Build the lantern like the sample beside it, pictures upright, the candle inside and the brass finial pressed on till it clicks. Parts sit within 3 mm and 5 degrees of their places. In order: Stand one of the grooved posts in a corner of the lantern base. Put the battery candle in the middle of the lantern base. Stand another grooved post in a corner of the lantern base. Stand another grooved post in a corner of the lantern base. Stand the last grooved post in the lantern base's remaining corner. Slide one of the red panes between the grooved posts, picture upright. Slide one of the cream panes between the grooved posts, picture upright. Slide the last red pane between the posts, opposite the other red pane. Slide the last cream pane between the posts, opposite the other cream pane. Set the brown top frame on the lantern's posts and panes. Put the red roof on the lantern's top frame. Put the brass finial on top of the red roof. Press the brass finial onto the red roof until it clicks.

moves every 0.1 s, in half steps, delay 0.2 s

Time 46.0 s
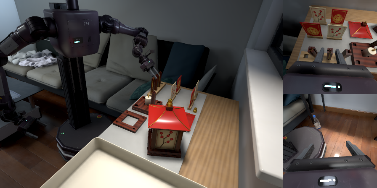C530 R345704468582557500500500400110e300584483 L535614509566567465453500412037e505563610

hold
L499498501500500500463
hold
hold
hold
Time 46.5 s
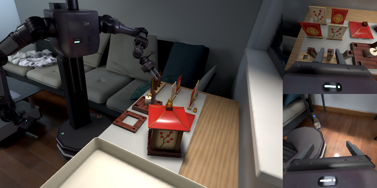C530 R345704468582557500500500400110e300584483 L536614509566567465453500412037e505563611

hold
hold
L499496501
L499480501
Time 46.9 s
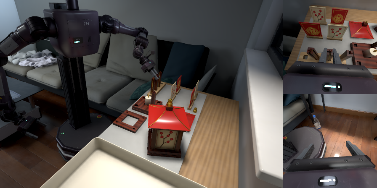C530 R345704468582557500500500400110e300584483 L536614509566567465453500412017e505563610

L497460500
L490450499500504500500
L479450496500508500500
L462466494500516500500
